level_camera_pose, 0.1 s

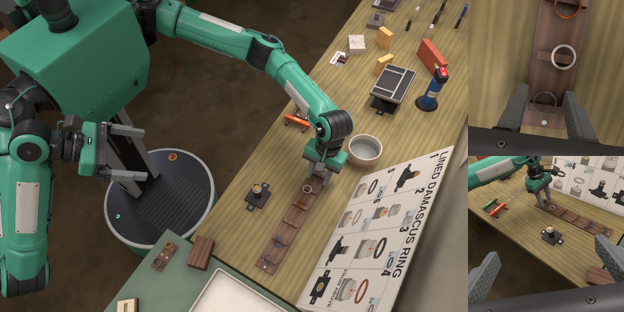R -274 606 434, 84 52 16, 20 -1 -98, 110. L 155 912 527, -12 98 -14, -83 -2 55, 40. Camera 939, -9 82 56, 99 11 0
R432652358584552516520499402110 L539728382488598486417498555040

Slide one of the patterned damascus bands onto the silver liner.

L539728382488598487417498555022
